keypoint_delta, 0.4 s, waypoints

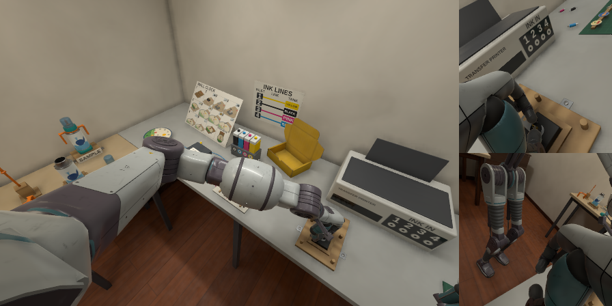R 519 553 71, -1 99 -12, -100 -1 4, 10, tips 24 36 133, 26 79 135, 9 54 93. L 348 682 312, 4 99 -12, -93 -1 -38, 4, tips 24 -39 133, 27 -73 136, 9 -55 85. Base. Camera 718, 0 66 75, 100 0 0

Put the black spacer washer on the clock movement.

R500500500505500500496500500t500500500i500500500m500500500 L500507499504501502496500499t500497499i501503498m500500499
